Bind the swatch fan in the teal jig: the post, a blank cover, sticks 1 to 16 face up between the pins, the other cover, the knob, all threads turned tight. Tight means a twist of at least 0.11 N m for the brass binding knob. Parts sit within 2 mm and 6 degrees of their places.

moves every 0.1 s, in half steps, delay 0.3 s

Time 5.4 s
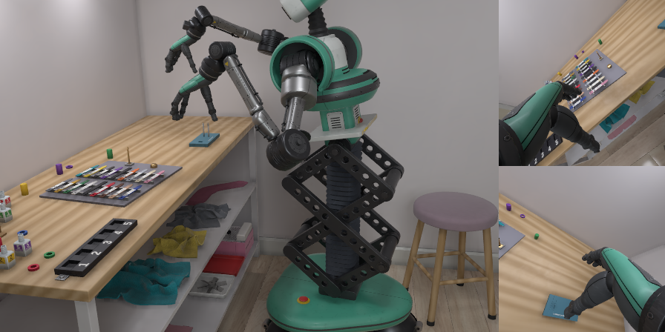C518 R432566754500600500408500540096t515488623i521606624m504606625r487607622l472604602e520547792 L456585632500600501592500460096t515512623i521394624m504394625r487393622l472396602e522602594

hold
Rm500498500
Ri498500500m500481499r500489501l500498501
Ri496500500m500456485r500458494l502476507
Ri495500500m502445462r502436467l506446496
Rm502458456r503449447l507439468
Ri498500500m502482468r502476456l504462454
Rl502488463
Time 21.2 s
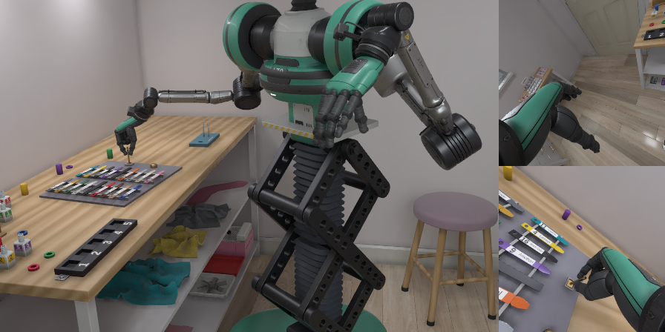C518 R386629699500600500406500533000t515536624i516557625m506544571r490540563l479539557e494580700 L538561479499600501579500561096t515512623i521394624m504394625r487393622l472396602e603578518

Rt500499500m500500502
Ri500501500m500500502r500500502
R500500502t501499500l501500501
Rr500500501
hold
Rt500502500i500497500
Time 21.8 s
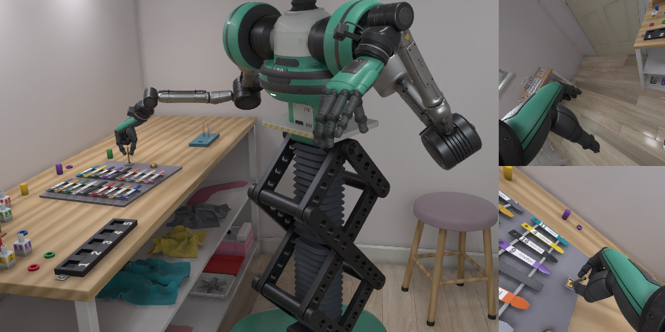C518 R386629699500600500406500533004t514534624i515560625m506544573r490540565l478539559e494580700 L538561479499600501579500561096t515512623i521394624m504394625r487393622l472396602e603578518

Rt500503500i501496500
Ri501495500
Rt500503500i500497500
Rt499500500
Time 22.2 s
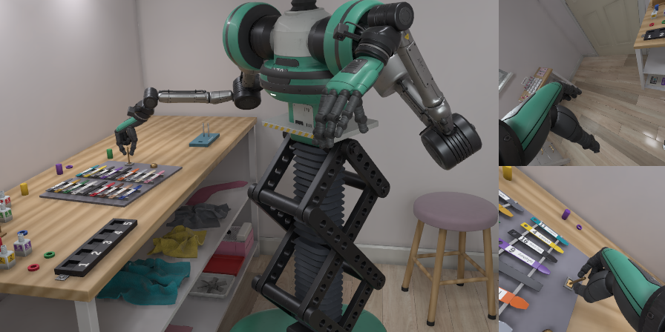C518 R386629699500600500406500533003t515534624i516560625m506544574r490540566l479539559e494580700 L538561479499600501579500561096t515512623i521394624m504394625r487393622l472396602e603578518

Rt500502500i500498499m500500498r500500499l500500499
Ri500497499m500500497r500500498l500500498
Rr500500497
hold
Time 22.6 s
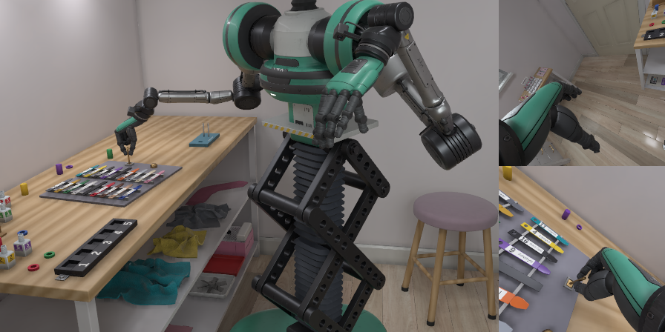C518 R386629699500600500406500533000t515536624i516556626m506544574r490540566l479539559e494580700 L538561479499600501579500561096t515512623i521394624m504394625r487393622l472396602e603578518

Rt500502499m500500499l500500499
hold
hold
R500498500
R500488500
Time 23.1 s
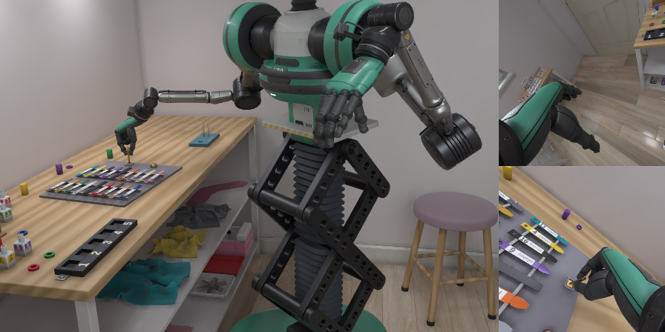C518 R386629699500600500406500533000t515536624i516555625m506544571r490540563l479539557e494580700 L538561479499600501579500561096t515512623i521394624m504394625r487393622l472396602e603578518

R502476500
R506462505
R511452515
R525456530
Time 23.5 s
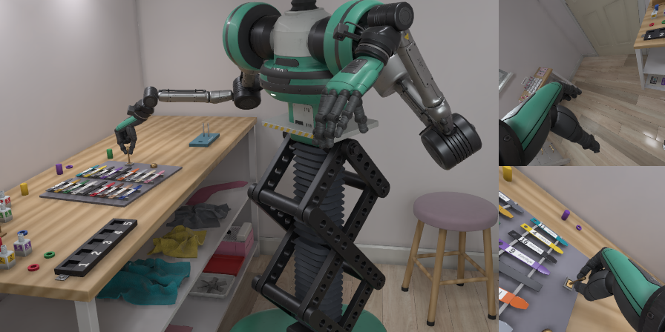C518 R386628699500600500406500533000t515537624i516555625m506544571r490540563l479539557e494580700 L538561479499600501579500561096t515512623i521394624m504394625r487393622l472396602e603578518

R538468545
R551482560500498500500
R560492571500496500500
R565496575500496498500
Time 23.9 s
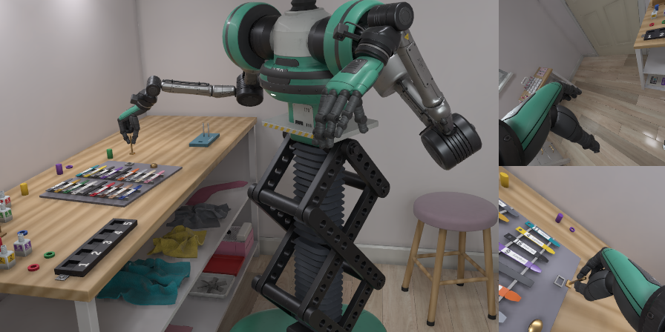C518 R390619704500600500406500533000t515537624i516555625m506544571r490540563l479539557e497578702 L538561479499600501579500561096t515512623i521394624m504394625r487393622l472396602e603578518

R567498577500496498500
R567498577500494500500e555476505
R565498575e551474506
R565498575500496500500e542482500
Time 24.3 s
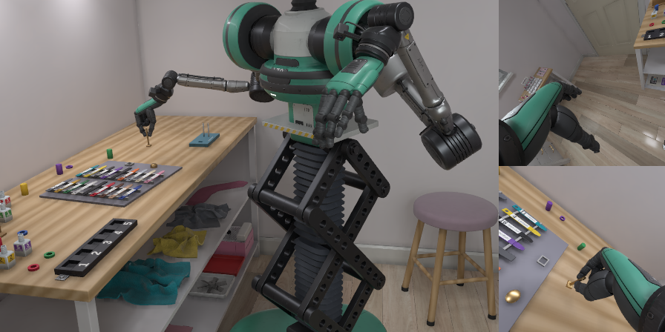C518 R403617719500600500405500531000t515537624i516555625m506544571r490540563l479539557e509575703 L538561479499600501579500561096t515512623i521394624m504394625r487393622l472396602e603578518

R565498577500496500500e531506485
R565500577500496500500e525506486
R565502575500496498500e522494494
R565500575500496498500
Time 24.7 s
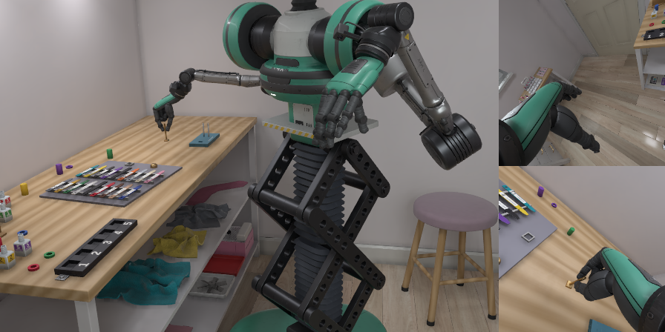C518 R417617735500600500404500528000t515537624i516555625m506544571r490540563l479539557e520571704 L538561479499600501579500561096t515512623i521394624m504394625r487393622l472396602e603578518

R565500575500496500500
R562508571
R558516565502498500500
R545522552
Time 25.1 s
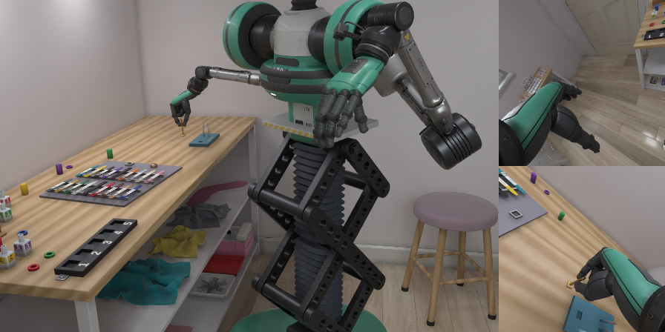C518 R431617751500600499403500525000t515537624i516555625m506544571r490540563l479539557e525570702 L538561479499600501579500561096t515512623i521394624m504394625r487393622l472396602e603578518

R533524539
R520520524
R511512515
R507506507
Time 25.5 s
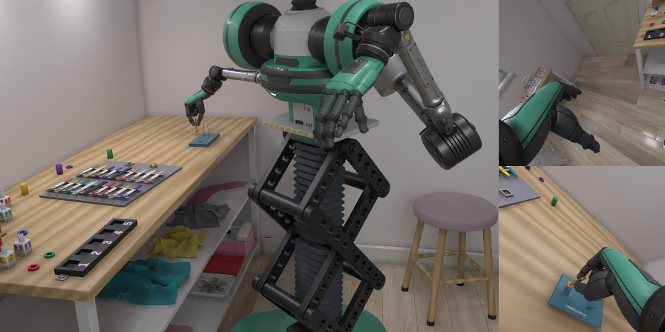C518 R442620764500600500403500523000t515537624i516555625m506544571r490540563l479539557e526569703 L538561479499600501579500561096t515512623i521394624m504394625r487393622l472396602e603578518

hold
hold
hold
R499506494500502500500
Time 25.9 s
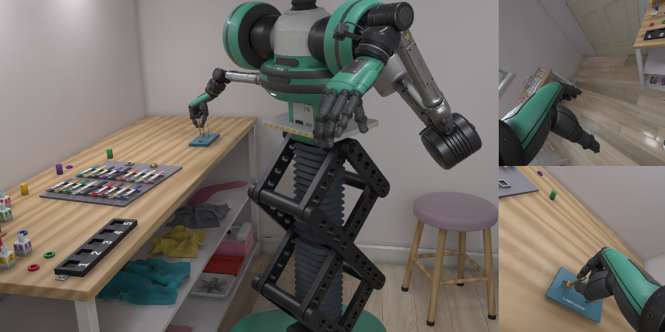C518 R445623767500600500403500523000t515537624i516555625m506544571r490540563l479539557e525569703 L538561479499600501579500561096t515512623i521394624m504394625r487393622l472396602e603578518

R497514490500506500500
R497514490500506500500
R497512494500504500500
R498508498
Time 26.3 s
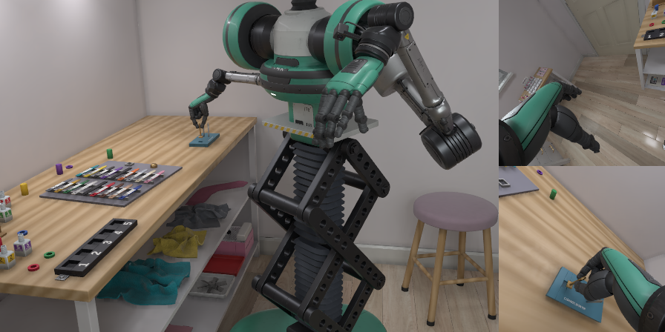C518 R445624766500600500403500524000t515537624i516555625m506544571r490540563l479539557e525569702 L538561479499600501579500561096t515512623i521394624m504394625r487393622l472396602e603578518

hold
hold
hold
R500500502500502500500
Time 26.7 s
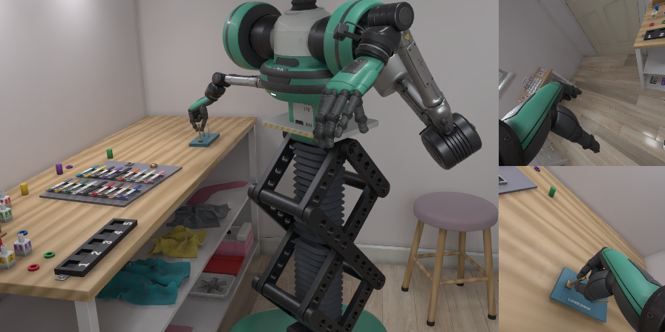C518 R444626765500600500404500527000t515537624i516555625m506544571r490540563l479539557e526571701 L538561479499600501579500561096t515512623i521394624m504394625r487393622l472396602e603578518

R500502502500504500500
R500504502500504500500
R500504502
R500504502
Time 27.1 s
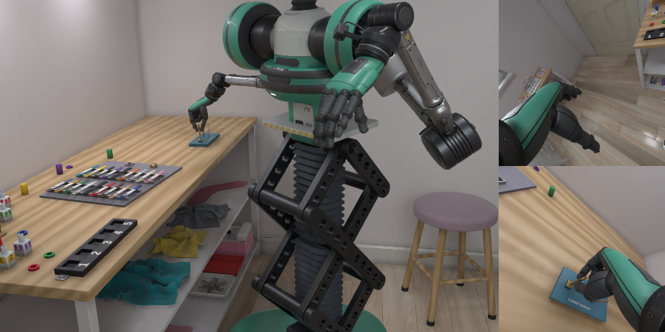C518 R444626765500600500404500528000t515537624i516555625m506544571r490540563l479539557e526571701 L538561479499600501579500561096t515512623i521394624m504394625r487393622l472396602e603578518

hold
R500502500
R500502500
R500504500
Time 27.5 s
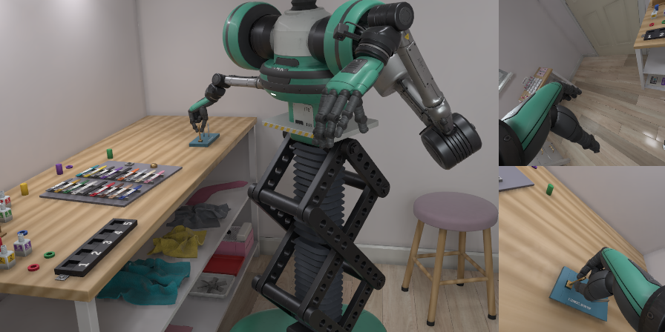C518 R444627766500600500404500529000t515537624i516555625m506544571r490540563l479539557e525571701 L538561479499600501579500561096t515512623i521394624m504394625r487393622l472396602e603578518

R500504500
R500504500
hold
R500502498
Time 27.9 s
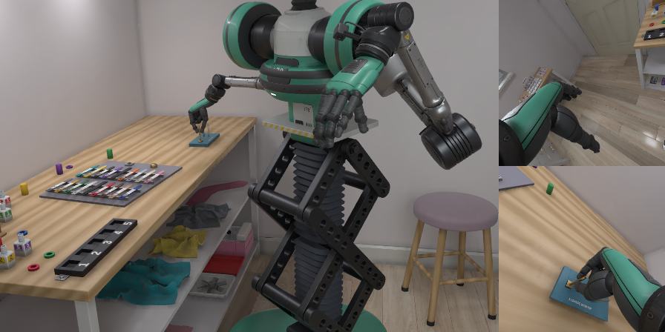C518 R444628766500600500404500529000t515537624i516555625m506544571r490540563l479539557e525571701 L538561479499600501579500561096t515512623i521394624m504394625r487393622l472396602e603578518

R500504500
hold
hold
hold
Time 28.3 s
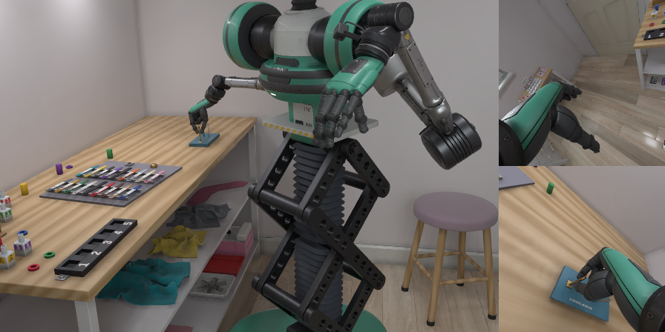C518 R444629766500600500404500529000t515537624i516555625m506544571r490540563l479539557e525572701 L538561479499600501579500561096t515512623i521394624m504394625r487393622l472396602e603578518

Rt500501500i500499500
R500498500t500501500i500499500
R500486500t500499500i500501500
R500472500t500498500i500502500
R500456500t500497500i500503500
R500448498t500497500i499503500e506492503
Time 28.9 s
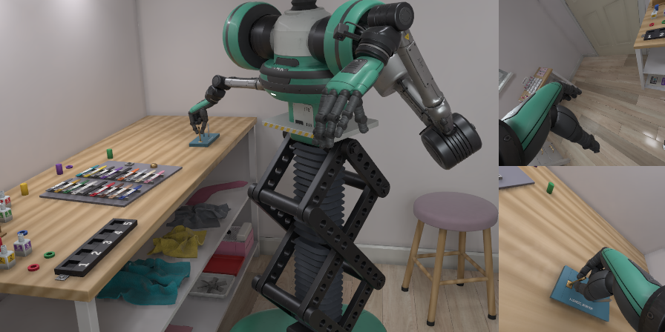C518 R444629766500600500404500529000t515536624i516555626m506544571r490540563l479539557e525572701 L538561479499600501579500561096t515512623i521394624m504394625r487393622l472396602e603578518

R495456490t500495500i499507500m500500502r500500502l500500501e500506496
R491472487l500500502e497510494
R493488491m500500502r500500502
R498496496m500500502r500500502
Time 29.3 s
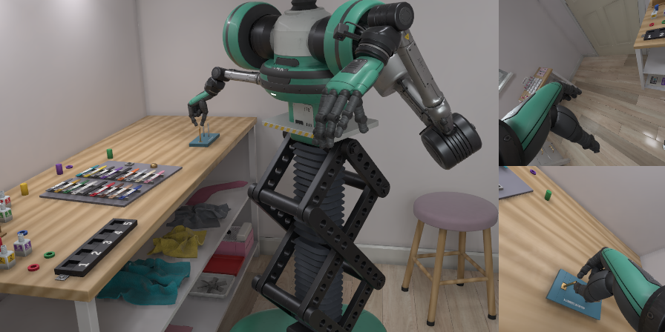C518 R444619766500600501404500529003t515533624i516558625m506544571r490540563l479539557e526570702 L538561479499600501579500561096t515512623i521394624m504394625r487393622l472396602e603578518

Rl500500501
hold
Ri500501500
hold
Rt500494502i500508502m499499505
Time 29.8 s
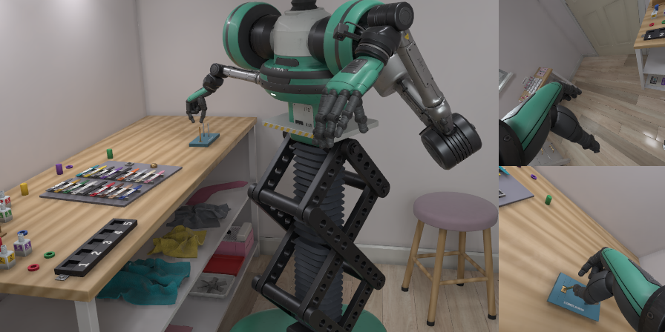C518 R443617764500600500404500529009t515530624i515564625m506544574r490540566l478539559e526571701 L538561479499600501579500561096t515512623i521394624m504394625r487393622l472396602e603578518

Rt500481503i499522502m499504523
Rt500468501i505533500m498527543
Rt500466498i505530498m499550543
Rt500475496i508521497m501556527
Rm503535508
Rm502518500
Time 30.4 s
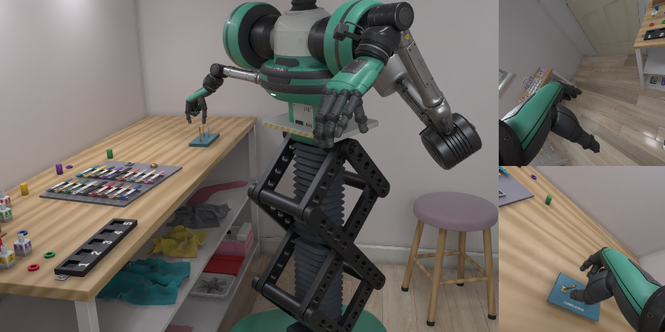C518 R443617764500600500404500529039t515512627i516585628m505548599r490540566l478539559e526571701 L538561479499600501579500561096t515512623i521394624m504394625r487393622l472396602e603578518

hold
R497500494t501503501i500497501m500497500
R486500475t501509502i500491501m500489500
R472500454t500511501i500488501m500488500
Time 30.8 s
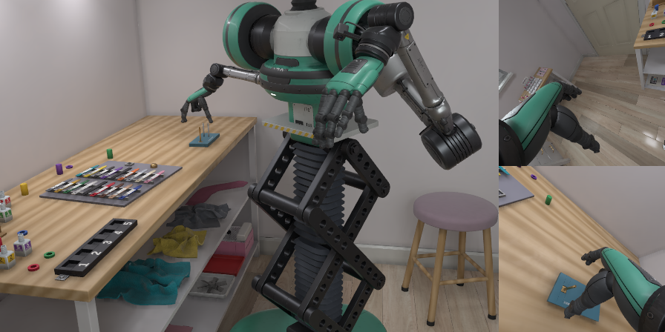C518 R443617764500600500404500529096t515488623i523605625m506602626r490540566l478539559e526571701 L538561479499600501579500561096t515512623i521394624m504394625r487393622l472396602e603578518

R458500429t500512501i500489500m500489500
R448500412t500511500i500490500m500488500
R443498402t500511500i500490500m500488500
R443498402t500510500i500490500m500488500
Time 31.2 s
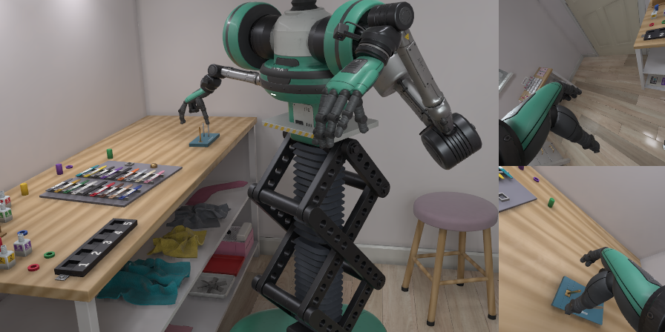C518 R440617759500600500404500529085t515496625i523596626m506595625r490540566l478539559e527572700 L538561479499600501579500561096t515512623i521394624m504394625r487393622l472396602e603578518

R441500403500502502500t500510500i500490500m500488500
R441500403t500510500i500489500m500488500
R441500401498502502500t500509500i500488500m500488500
R441498401t500510500i500487500m500494500
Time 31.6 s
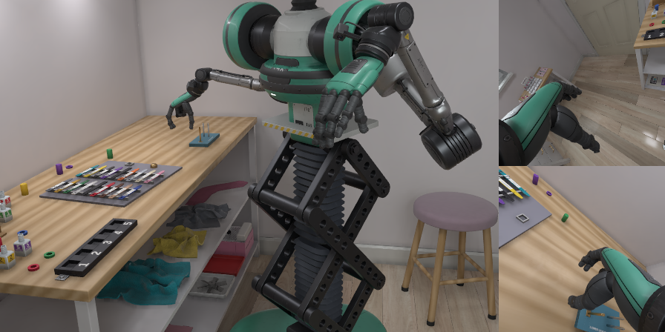C518 R429617739500600501404500529059t515509625i523583626m506581626r490540566l478539559e527576696 L538561479499600501579500561096t515512623i521394624m504394625r487393622l472396602e603578518

R443498402500502500500t500510500i500493500m500494500
R443500402500502500500m500499500
R443504402500502502500t500502499i500497499m500495499r500500499l501500499
R443506402500502502500t500503500m500498500r499500500l501500500
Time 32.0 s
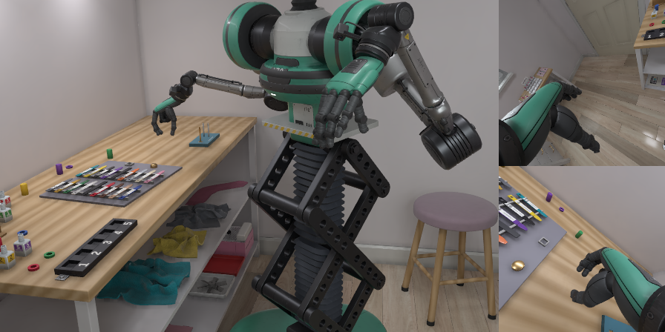C518 R416617718499600500405499531033t515520625i523569626m506567626r490540566l478539559e521581693 L538561479499600501579500561096t515512623i521394624m504394625r487393622l472396602e603578518

R443508402500502502500t500503499m500499499
R443514402500502502500i500499500r500500499l500500499
R444522404t500501500i500501500m500499500r501500500l500500501
R446526408500502500500t500502500i501500500r500500499l500500499
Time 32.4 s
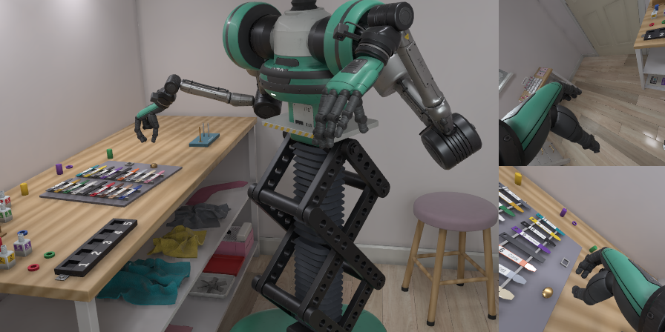C518 R404618697498600501406498533022t515527624i523564625m506563625r490540566l479539559e511587690 L538561479499600501579500561096t515512623i521394624m504394625r487393622l472396602e603578518

R448532414i501500500r500500498
R455534424t500501500r500500501l500500501
R469532446498500502500m500501500
R483526471
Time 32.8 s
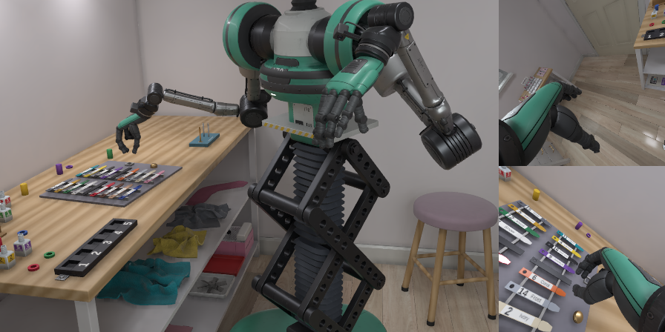C518 R392622677498600501406497534019t515529624i523564625m506563625r490540565l479539559e498593684 L538561479499600501579500561096t515512623i521394624m504394625r487393622l472396602e603578518

R495518488e496502498
R500510498
hold
R500500500500500500500
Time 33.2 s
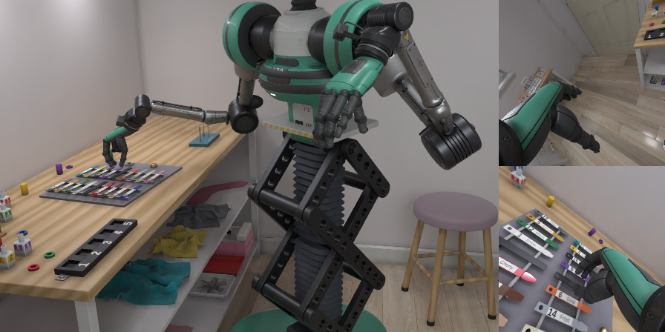C518 R385629665497600501406497535018t515530624i524563625m506563625r490540566l478539560e491595677 L538561478499600501579500561096t515512623i521394624m504394625r487393622l472396602e603578518

hold
hold
R500510500
R502522502
R502530502
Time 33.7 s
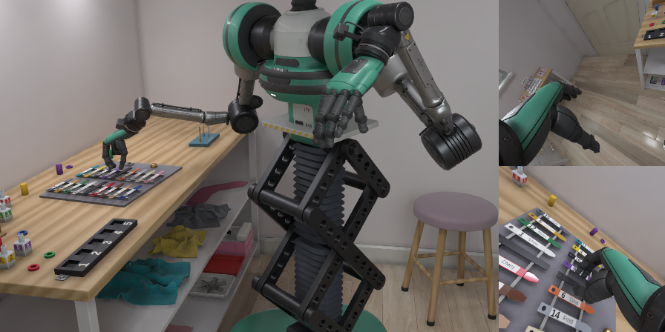C518 R385630664497600501406497535018t515530624i524563625m506563625r490540566l478539560e491595678 L538561479499600501579500561096t515512623i521394624m504394625r487393622l472396602e603578518

R500530500500498500500
R500520500
R500512500
hold
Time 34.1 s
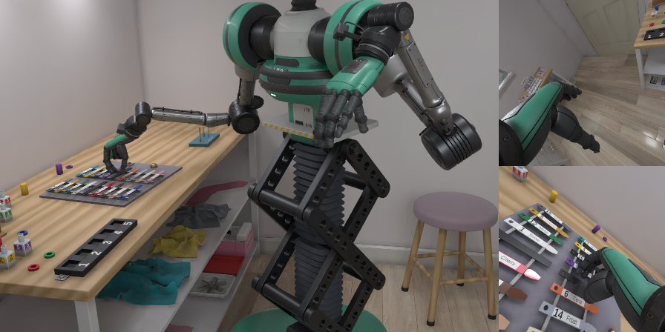C518 R385635664497600501406497534018t515530624i524563625m506563625r490540566l478539560e491595677 L538561479499600501579500561096t515512623i521394624m504394625r487393622l472396602e603578518

Rt500502500i499498500m500497500
Rt500504500i499496500m500495500
Ri500496500
Rt499504500i500496500m500495500
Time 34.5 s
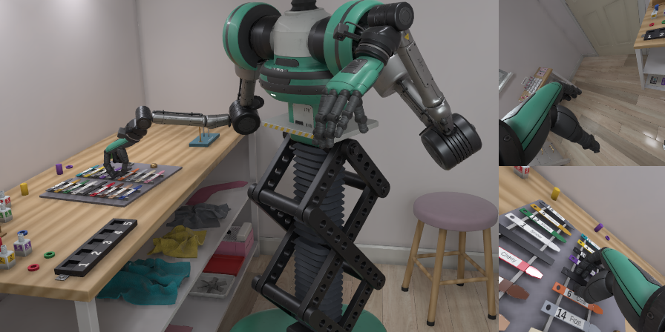C518 R385637664497600501406497534018t515530624i524563625m506563625r490540566l478539560e492596677 L538561479499600501579500561096t515512623i521394624m504394625r487393622l472396602e603578518

Rt499499500m500499500
Rt500506498i499498499m500497498r500500499l500500499
Rt501513496i499496498m500495497r500500497l501500497
R500498500t502519494i499494498m499493497
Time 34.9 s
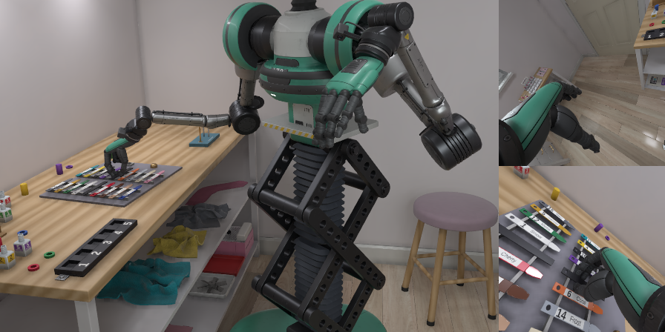C518 R385637664497600501406497534012t515533625i524560625m506559626r490540566l478539560e492596677 L538561479499600501579500561096t515512623i521394624m504394625r487393622l472396602e603578518

R500488500t502517494i499493498m499493497r500500497
R502474502m499492497r500500497l501500497
R507456511t501515495i499491497m500491496r500500497
R512442525r500500497
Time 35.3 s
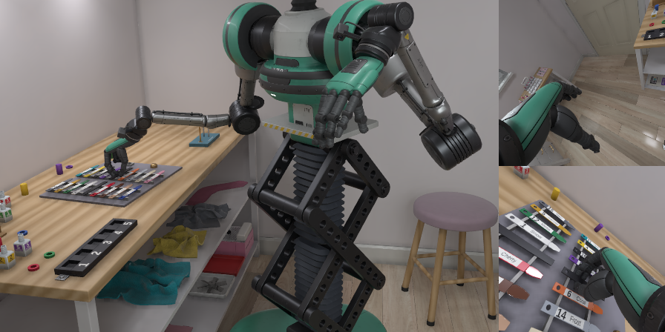C518 R385637664497600501406497534009t515535624i524560625m506559625r490540564l479539557e492596677 L538561479499600501579500561096t515512623i521394624m504394625r487393622l472396602e603578518

R526440548r500500497l500500498
R540448571500498498500
R547460584i498492497r500501497l500500498
R550468590500498500500
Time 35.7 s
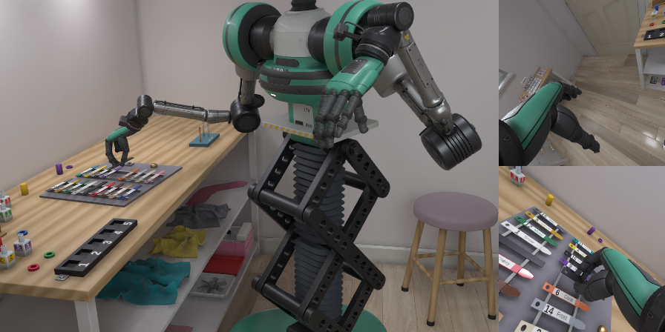C518 R387627668497600501406497534009t516535624i524559625m507559625r491540560l479539555e492595679 L538561478499600501579500561096t515512623i521394624m504394625r487393622l472396602e603578518

R552474594500496500500e559472535
R552476594500496500500r499501499l500501499e559470533
R552480594
R554486594500498500500
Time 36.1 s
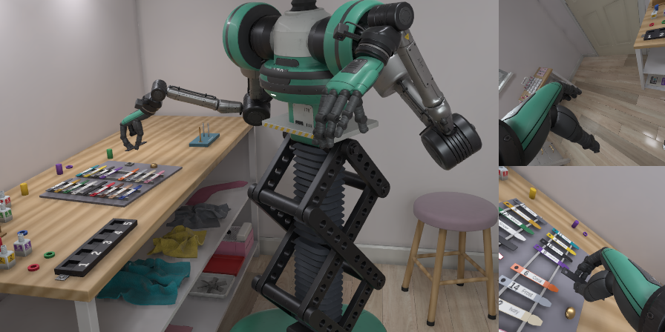C518 R397619686497600501405497532009t515535624i524559625m507558625r491540557l479539553e502591687 L538561479499600501579500561096t515512623i521394624m504394625r487393622l472396602e603578518

R552490596500496500500t502516494r500502499l500501499
R552494596500496500500
R554496596
R554498596502498500500
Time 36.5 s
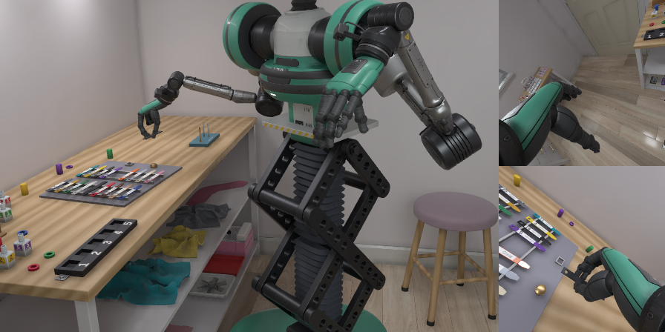C518 R408615706497600500405497530009t515535624i524559625m507558625r490541557l479541552e514585692 L538561479499600501579500561096t515512623i521394624m504394625r487393622l472396602e603578518

R552500596502496500500
R554502596
R554500596500496500500
R554500596
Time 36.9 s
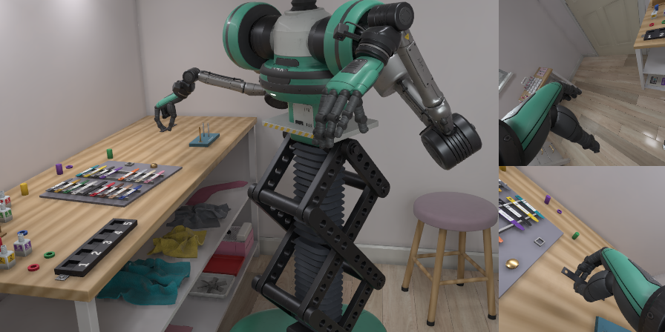C518 R420614727497600501404497527009t516535624i524559625m507558625r490543556l478541551e523579695 L538561479499600501579500561096t515512623i521394624m504394625r487393622l472396602e603578518

R552500596
R552502594500498500500
R552502594
R550506590502498500500
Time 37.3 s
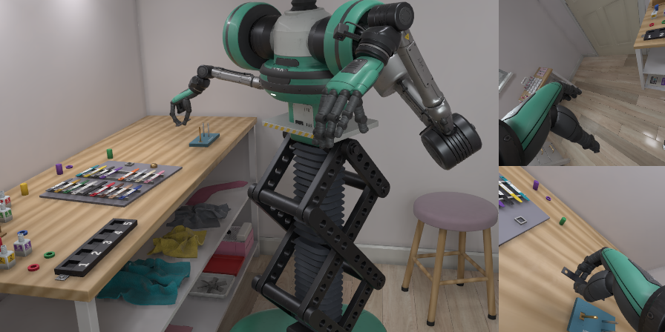C518 R431614748497600500403497525009t516535624i524559625m507558625r490543556l478541551e527574698 L538561479499600501579500561096t515512623i521394624m504394625r487393622l472396602e603578518

R543510575
R533512555
R519510534
R510506519
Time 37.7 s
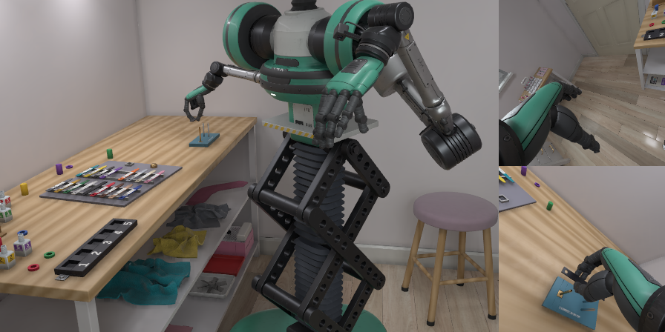C518 R442615767496600500403496523009t516535624i524559625m507558625r490543556l478541551e525570702 L538561479499600501579500561096t515512623i521394624m504394625r487393622l472396602e603578518

R505502508
R502502504
hold
hold
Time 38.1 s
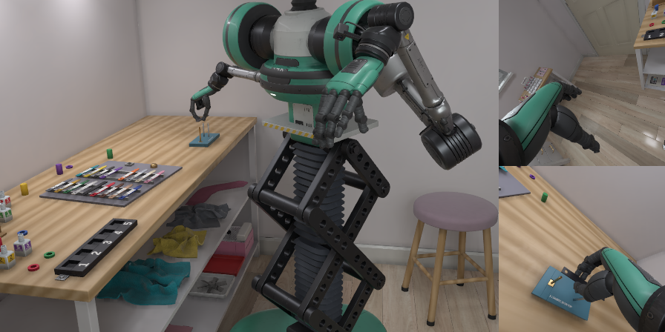C518 R446617774496600501403496523009t516535624i524559625m507558625r490543556l478541551e522569704 L538561479499600501579500561096t515512623i521394624m504394625r487393622l472396602e603578518

hold
R502500500
R504502500500498500500
R504504498
R502508498500498500500
